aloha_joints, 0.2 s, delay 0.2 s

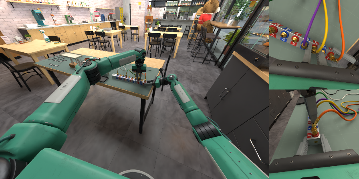R joints 57 4 -36 57 -91 65 -60, 767 90 20, 12 92 -38, 99 -13 0, 35. L joints 93 17 -91 50 -88 92 43, 782 161 49, 0 1 -100, 15 -99 -1, 15. Torso joints 471. Camera 139 23 469, 74 20 -64, 26 -97 0
[1.624, 0.294, -1.585, 0.881, -1.538, 1.606, 0.742, 0.14, 1.000, 0.065, -0.635, 0.993, -1.585, 1.131, -1.051, 0.32, 0.471]

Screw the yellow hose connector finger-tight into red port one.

[1.622, 0.296, -1.576, 0.884, -1.547, 1.608, -0.163, 0.07, 1.000, 0.065, -0.635, 0.993, -1.585, 1.132, -1.050, 0.22, 0.471]
